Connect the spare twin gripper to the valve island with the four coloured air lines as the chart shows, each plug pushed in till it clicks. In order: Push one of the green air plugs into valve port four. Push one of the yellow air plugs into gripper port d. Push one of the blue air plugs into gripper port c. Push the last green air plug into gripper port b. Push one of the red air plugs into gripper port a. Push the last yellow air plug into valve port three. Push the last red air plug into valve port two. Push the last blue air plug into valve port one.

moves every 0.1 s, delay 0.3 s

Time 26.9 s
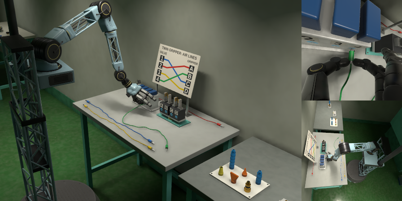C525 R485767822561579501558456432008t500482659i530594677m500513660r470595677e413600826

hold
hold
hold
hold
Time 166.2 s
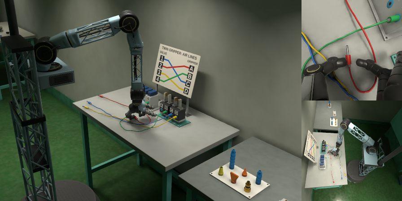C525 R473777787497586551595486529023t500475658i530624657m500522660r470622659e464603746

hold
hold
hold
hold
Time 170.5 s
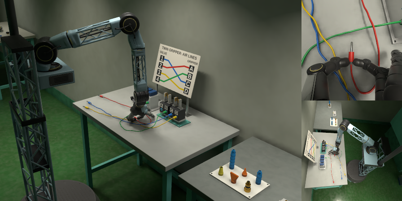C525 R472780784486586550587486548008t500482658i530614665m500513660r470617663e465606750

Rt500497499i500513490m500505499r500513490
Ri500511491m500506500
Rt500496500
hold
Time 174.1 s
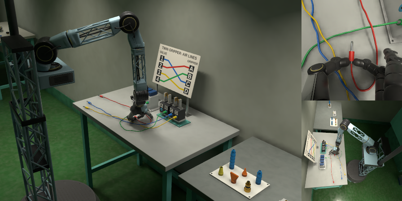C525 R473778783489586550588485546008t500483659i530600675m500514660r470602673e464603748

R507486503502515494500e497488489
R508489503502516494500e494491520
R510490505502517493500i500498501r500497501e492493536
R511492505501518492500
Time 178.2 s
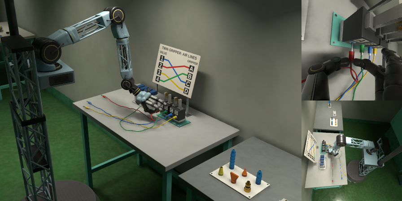C525 R506767790570569481549435442008t500483659i530595676m500513661r470595676e437606808

R504500503e498501503
Re499501502
R500500500
hold
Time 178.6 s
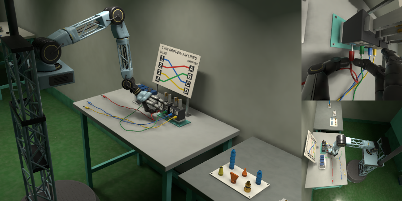C525 R507767790570569481549435442008t500483659i530595676m500513661r470595676e436606808

hold
hold
hold
hold
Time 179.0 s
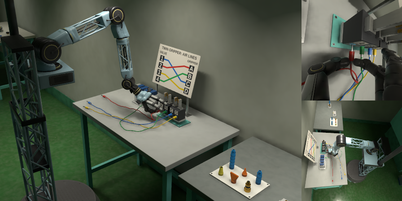C525 R507767790570569481549435442008t500483659i530595676m500513661r470595676e436606809

R503500502502502499500
R506500505503505497500
R509500507503506496500
R512500510503506495500
R514500511
R516500512
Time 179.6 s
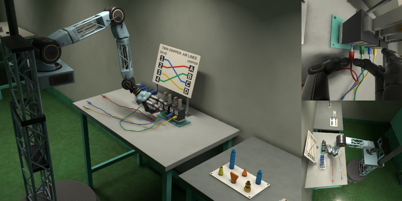C525 R507767791570568480546435439008t500483659i530595676m500513661r470595676e436606809

R515500510501500499500
R513501508
hold
hold
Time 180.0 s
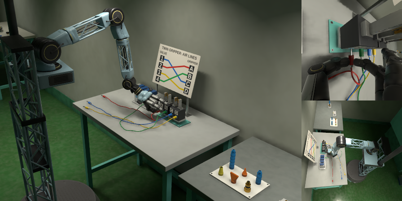C525 R509767793571566478540435436008t500483659i530595676m500514660r470595676e435608810

R508501504
hold
hold
hold
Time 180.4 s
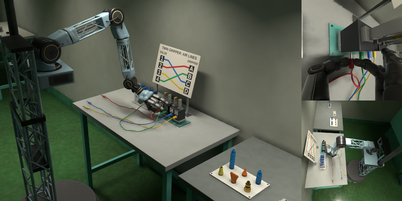C525 R511767795572566478540435435008t500483658i530595676m500514661r470595676e435608810

hold
R504501500
R503501500t500513492m500478487
Rt500505497m500492496
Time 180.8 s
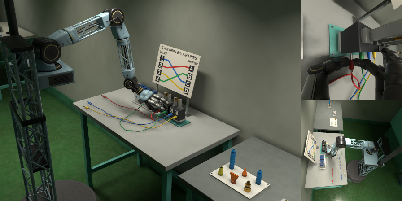C525 R511767795572566478540435435008t500483658i530595676m500514661r470595676e435608810

Rt500499500m500499500
R503501500m500501500
Rt500498500
Rt500498500m500502500
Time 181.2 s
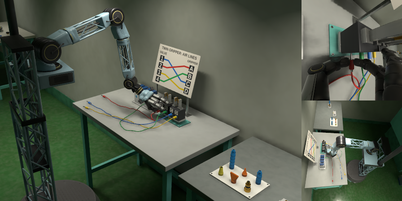C525 R511767795572566478540435435008t500483658i530595676m500514661r470595676e435608810

Rt500496500m500504500
Rt500493500i500510495m500508499r500510495
Ri500517491m500508499r500519489
Ri500520488m500505500r500520488
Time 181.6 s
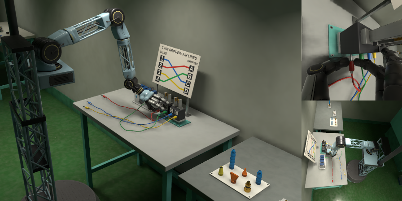C525 R512767795572566478540435435011t500482658i530595676m500515661r470595676e436609810

Ri500516489m500502500r500519487
Ri500513490r500513491
Ri500510492r500508494
R499500498500499500500r500504497
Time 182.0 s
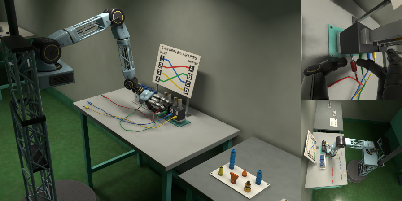C525 R512767795572566478540435435024t500476658i530610669m500523660r470610668e436609810

R497500497500498500500r500501499
R495501494500496500500r500503497
R494501493500494500500i500501499r500502498
R493501492500493500500
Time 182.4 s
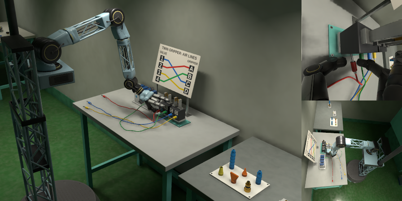C525 R512767795572566479540435435026t500475658i530623658m500523660r470623659e436609810

R493501493500494499500r500503497
R493501494500495499500
R496501496
R498500498500498500500
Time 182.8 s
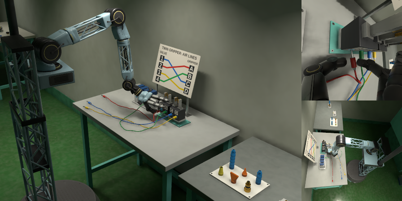C525 R510767792574566484545435439026t500474658i530624657m500523660r470622659e438608808

hold
R500500500
hold
hold
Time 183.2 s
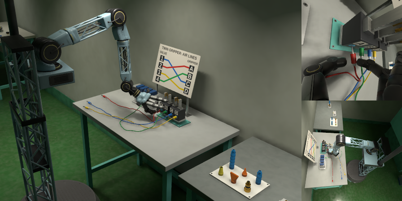C525 R508768791575565487547434441026t500474658i530625657m500523660r470622659e439608806

R500500499
R499500497501499499500
R498500495502498498500
R498500494502497498500
R498500495501497498500
